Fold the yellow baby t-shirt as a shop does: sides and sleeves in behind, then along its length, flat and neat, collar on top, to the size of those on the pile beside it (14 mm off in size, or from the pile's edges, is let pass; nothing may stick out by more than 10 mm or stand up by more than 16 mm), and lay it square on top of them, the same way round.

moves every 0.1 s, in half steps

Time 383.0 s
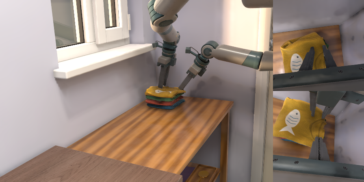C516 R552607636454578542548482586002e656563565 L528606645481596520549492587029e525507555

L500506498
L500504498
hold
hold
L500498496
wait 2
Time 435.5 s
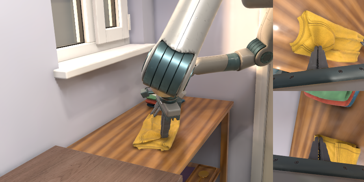C516 R512622582445582514579557479003e633557583 L520621521492593535478464591002e516535416

Re507524406
Re503520404
Re497516404
Re493512402
Re490508420
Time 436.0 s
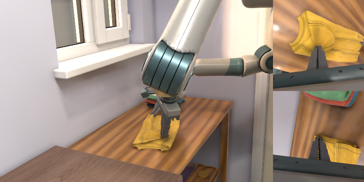C516 R512622583444582514579557478003e634561564 L520621521492593535478464591002e516535416

hold
hold
hold
R502498502
hold
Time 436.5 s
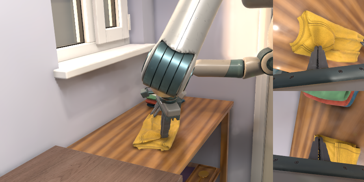C516 R512622583444582515579558478003e633562558 L520621521492593535478464591002e516535416

hold
R504498500 L502498498
R506498500 L500498498
R508498502 L498498496500502502500
R510498502 L498498496500504502500
R510498504 L498498496
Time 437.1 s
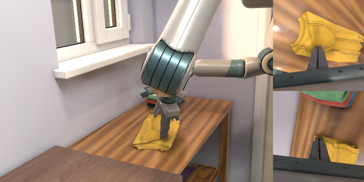C516 R513622583444582515579558478003e634562558 L519621520492593535479464591002e516534416

R510498502 L496500496500504502500
R510498502 L496500494500504502500
R510498502 L496500494500504502500
R510498502 L498498494
L498498496500504500500
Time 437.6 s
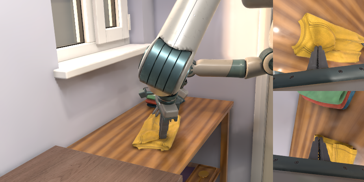C516 R515622584444582515579558478003e636562558 L518621519492593535482464592002e515533416

hold
hold
hold
R500496500 L502498502
R498494502500500500510 L502496506500500502510
R496492502500500500507 L502496508500500502507
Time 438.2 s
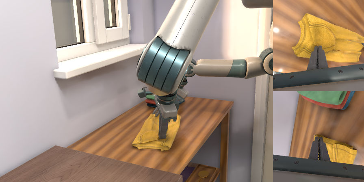C516 R515622584444582515579558478003e636562558 L518621519493593535483464592002e514532416

R496492502500500500512 L502494508500500500509
hold
hold
hold
hold
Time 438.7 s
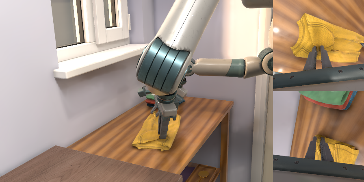C516 R514621584445582515579557478015e635562559 L518621520493593535483464592014e513533416

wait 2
R506500500500498496500 L502498496498500502500
R510500498498498492500 L502498492496500502500
R514500498496498488500 L504498488494500500500
R516498496496498486500 L504498486494500500500
R518498497496498486500 L504498484494500500500
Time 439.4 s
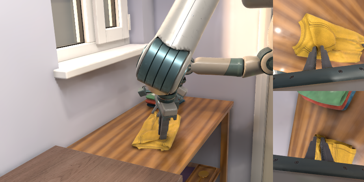C516 R515622584448584514582554478015e634562560 L518620519492594533483466593014e513533416

R520498495496498486500 L504498484492502500500
R522500495496498486500 L505498482492502500500
R524498495496498484500 L504498484492502498500
R526498495496498484500 L505496482
R526498495496498484500 L505496482494500498500
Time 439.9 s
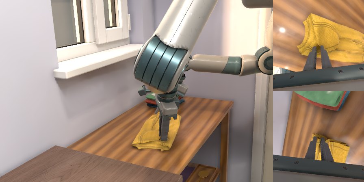C516 R519622582458590510588543478015e631561561 L518620515493596528484472595014e512532416

R524498495498498486500 L504494484494500500500
R520494497498498488500 L502490488492502500500
R518488497500496488500 L500484492492504500500
R516482498500492490500 L498478494492506500500
R514474498502490490500 L498474494492508500500
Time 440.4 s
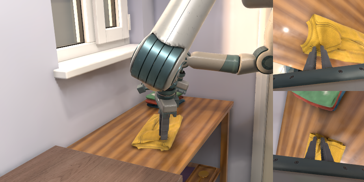C516 R523620582466594509592535480015e630561562 L518618513494597523485476596014e510530417

R512468498502486490500 L498468496490510500500
R512460496504484490500 L496460498490512500500
R510454498504480492500 L496452500490514502500
R508448498506478492500 L494448502490514502500
R506448500506478494500 L494446502490514502500
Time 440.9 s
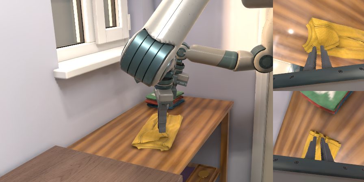C516 R525613581471595508595529492015e628560565 L517610512496598517494483598014e505528419

R506460500504484494500e489494526 L496460502
L498478500496506500500
hold
R502496498
hold
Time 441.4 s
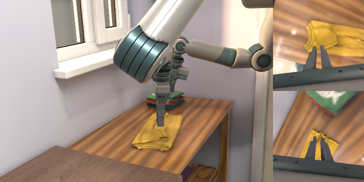C516 R526608581473596508596527500015e627559568 L516606513496599514498486599014e502527421

hold
R498498498502494500500 L500498504500502502500
R496498498504486500500 L496498506500504504500
R492498496508476500500 L492498508498506506500
R490498496508472500500 L490498510498508506500
R488500492510468500500 L488498512498508506500
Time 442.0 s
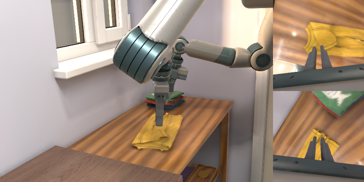C516 R524608581473596508596527511015e626559570 L515606514494599514502486599014e501527423

R488500492510464498500 L486498512498508508500
R488500492512460498500 L484500512498508508500
R486498492514458498503 L482500513496510510503
R484500490514458498500 L482502515496510510500
R482500489514456498500 L484502516496512510500
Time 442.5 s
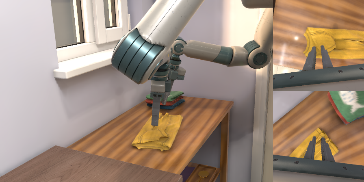C516 R521608579472595509590524536018e624557576 L511606516490599512508489599017e500529426

R482500491514456498500 L482502515496510510500
R484502490514454498500e483484538 L482502515496512510500
R484502490514454498500 L482502515496510510500
R484502490514454498500 L482502515496512510500
R484502492514456498500 L482504515496510508500
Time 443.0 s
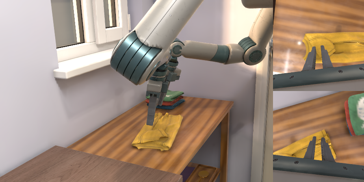C516 R517609577470595510572516567018e621554583 L507607520484598510517493598017e499530431

R484502490514458498500 L482506513496512508500
R484502492514460498500 L482506513496510508500
R486504490514462498500 L484506512496510508500
R488504492512464498500 L486506512498508508500
R490506492510468498500 L488508512498508508500
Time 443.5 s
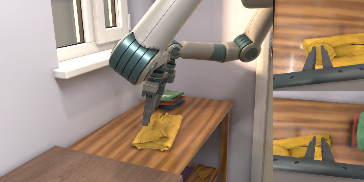C516 R513610575468594510550507586018e617551587 L503608522479597509525497597017e498531435

R490506494510472498500 L490510510498508506500
R492506496508476498503 L492510510498506506503
R494506496506478498500 L492508508498506504500
R494506496506482500500 L494510506498504504500
R496506498504488500500 L496510504
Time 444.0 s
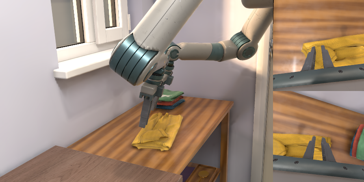C516 R511611574468594510534501594021e615549589 L500611524476597508529499596020e498532437

R498508498504492500500 L500510502
R500508498 L500510500
R502510498 L502512500
R502514500 L502516500
R504518500 L504518500
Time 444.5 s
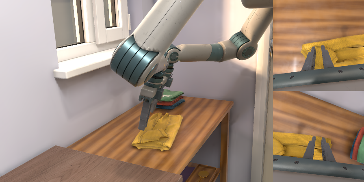C516 R511614574468594511530500595021e614549589 L500614524476597508530500596020e498533438

R504520500 L502520500
R502520500 L502520500
R502522500 L502522500
R502522500 L504522500
R502522498e498498500 L502522500e512512502
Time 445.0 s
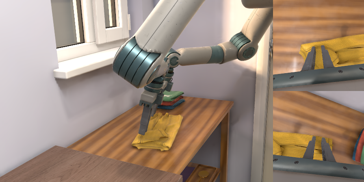C516 R511619574468594511530500595021e615550588 L500619525476597508530500596020e500534438

R502520498 L502520500
R502518500 L502518498
R504516500 L502516498
R502514500 L502514500
R502512500500500500497 L504510500500500500497
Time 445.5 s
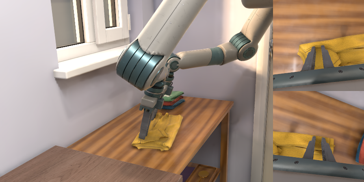C516 R511623574468594511530500595021e614550587 L500623524476597508530500596020e502536439

R502508500500500500509 L502506500500500502509
L502502500
L502500500
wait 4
L502500500
R502502500 L502502500
R500502502 L500502502500502500500
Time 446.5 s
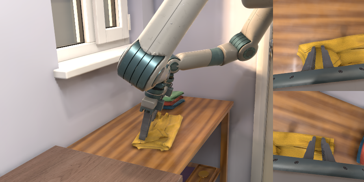C516 R511624574468594511530500595020e614550587 L500624524475596508530500596019e502536439

R498502504 L496502506
R496502508500502500500 L492502510
R494502510 L488500512500502500500
R492502514500504500500 L484500514500504500500
R492502516500504500500 L482500515
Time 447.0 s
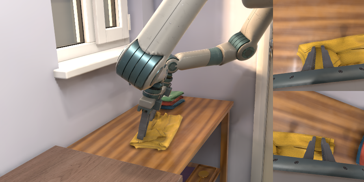C516 R509624575468594511531500595020e613549587 L498624526475597508531500595019e501536440

R489502518500504500500 L481502517500504500500
R489502518500504500500 L479502519500504500500
R487502520500506500500 L477500519500506500500
R487502520500506500500 L475500521
R485502520500506500500 L475500521500506500500
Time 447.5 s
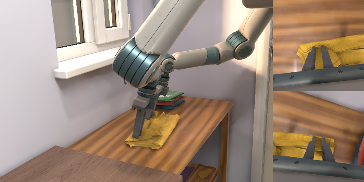C516 R506624578468594512535500594020e610548587 L493624530476597509534500594019e499535443

R485502520 L475500521
R490500516500504500500 L484500516500504502500
hold
L498500504
R502502502
hold
